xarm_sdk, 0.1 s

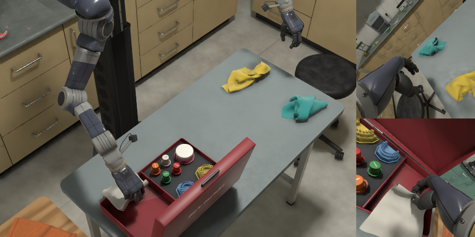R 492 -457 874, -2 0 -100, 100 -3 -2, 0, tips 16 44 122, 25 57 125, 6 56 125, -10 43 56, -22 42 51. L 482 500 983, 0 0 -100, -98 18 0, 39, tips 15 -20 124, 23 -74 125, 6 -74 125, -10 -40 66, -21 -39 60. Base. Camera 1255 -1076 2353, -45 50 -74, 74 67 0
right.set_servo_cartesian([492.3, -457.4, 874.4, -179.0, 0.1, 88.4])
right.set_gripper_position(0)
right.move_thumb(15.7, 43.7, 121.9)
right.move_index(24.6, 56.7, 124.8)
right.move_middle(6.4, 56.1, 125.0)
right.move_ring(-10.0, 43.2, 55.8)
right.move_little(-21.9, 41.8, 50.7)
left.set_servo_cartesian([482.3, 499.7, 982.8, 179.7, 0.1, -100.3])
left.set_gripper_position(349)
left.move_thumb(14.7, -19.6, 124.4)
left.move_index(23.3, -73.9, 125.2)
left.move_middle(6.1, -74.1, 125.1)
left.move_ring(-9.7, -40.2, 65.8)
left.move_little(-21.4, -39.4, 59.7)
base.move(0.0, 0.0, 0.0)

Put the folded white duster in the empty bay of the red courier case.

right.set_servo_cartesian([512.9, -458.2, 857.9, -177.9, 0.2, 87.9])
right.move_thumb(17.0, 57.7, 116.0)
right.move_index(22.2, 47.1, 120.9)
right.move_middle(5.5, 47.1, 120.4)
right.move_ring(-10.1, 43.4, 55.7)
right.move_little(-21.5, 41.8, 50.7)
left.set_servo_cartesian([482.2, 499.7, 982.8, 179.7, 0.1, -100.3])
left.set_gripper_position(352)
left.move_thumb(14.8, -18.8, 124.5)
left.move_ring(-9.7, -40.2, 65.9)
left.move_little(-20.9, -39.5, 59.1)
base.move(0.1, 0.0, 0.0)
